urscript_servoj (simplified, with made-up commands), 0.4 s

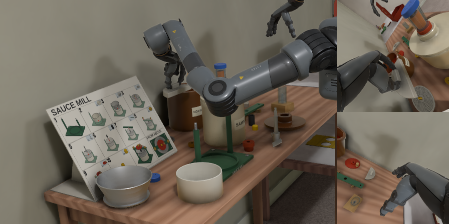R joints 55 90 -31 107 -97 77 -147, 545 -266 308, 0 0 -100, 100 0 0, 96, tips 17 -13 122, 29 106 124, 6 107 125, -18 107 121. L joints 37 56 -8 96 91 -85 -54, 618 282 221, 27 -2 -96, -18 98 -7, 21, tips 16 -20 124, 26 -70 125, 6 -45 64, -13 -42 57. Torso joints 617. Camera -722 1480 660, 72 -63 -29, -67 -73 -9
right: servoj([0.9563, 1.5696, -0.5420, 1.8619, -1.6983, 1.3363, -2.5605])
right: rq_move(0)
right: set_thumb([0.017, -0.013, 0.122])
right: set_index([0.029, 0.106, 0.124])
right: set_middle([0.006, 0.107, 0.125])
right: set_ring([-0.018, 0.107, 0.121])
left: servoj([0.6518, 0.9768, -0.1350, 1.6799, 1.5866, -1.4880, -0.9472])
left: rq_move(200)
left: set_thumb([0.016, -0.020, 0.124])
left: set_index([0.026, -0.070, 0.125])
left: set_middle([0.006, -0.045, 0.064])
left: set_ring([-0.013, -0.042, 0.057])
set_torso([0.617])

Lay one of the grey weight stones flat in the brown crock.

right: servoj([0.9540, 1.5720, -0.5408, 1.8627, -1.6956, 1.3341, -2.5611])
left: servoj([0.9554, 0.7646, -0.3487, 1.3734, 1.4826, -1.4526, -1.0101])
left: rq_move(240)
left: set_thumb([0.021, -0.044, 0.118])
left: set_index([0.024, -0.048, 0.118])
left: set_ring([-0.013, -0.042, 0.056])
